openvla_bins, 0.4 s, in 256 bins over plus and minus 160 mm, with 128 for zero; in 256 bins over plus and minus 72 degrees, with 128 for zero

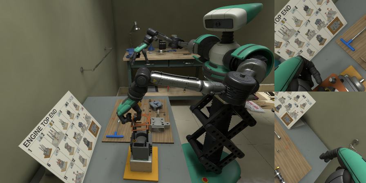R 19 -210 1153, 4 90 43, -95 16 -25, 96, tips 15 -13 123, 23 104 125, 6 106 125, -10 40 66, -22 39 59. L -19 132 670, 30 87 39, 94 -20 -28, 0, tips 18 -34 107, 19 -54 108, 6 -44 70, -10 -41 63, -21 -40 56. Base. Camera 646, -4 -90 -44

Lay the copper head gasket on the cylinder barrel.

128 128 128 128 128 128 255 128 128 128 128 128 128 128 128 128 128 128 128 128 128 128 129 142 135 128 128 128 0 128 128 128 128 128 128 128 128 128 128 128 128 128 128 128 128 128 128
